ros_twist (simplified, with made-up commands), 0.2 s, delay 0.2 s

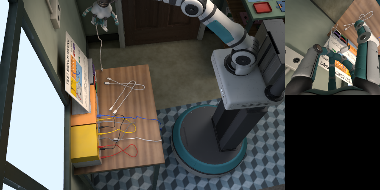R 746 -306 1264, 24 -9 -97, 24 97 -4, 0, tips 0 -7 136, 88 -29 145, 6 3 132, -5 4 137, -89 -29 146. Base. Camera 628 781 2360, -5 -49 -87, -99 11 0

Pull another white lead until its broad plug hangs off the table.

twist: {linear: {x: -0.016, y: 0.006, z: -0.044}, angular: {x: 0.02, y: 0.09, z: 0.00}}
gripper: {position: 0.000}
thumb: {thumb_x: 0.000, thumb_y: 0.000, thumb_z: 0.000}
index: {index_x: 0.000, index_y: 0.000, index_z: 0.000}
middle: {middle_x: 0.000, middle_y: 0.000, middle_z: 0.000}
ring: {ring_x: 0.000, ring_y: 0.000, ring_z: 0.000}
little: {little_x: 0.000, little_y: 0.000, little_z: 0.000}
cmd_vel: {linear: {x: 0.000, y: 0.000}, angular: {z: 0.00}}
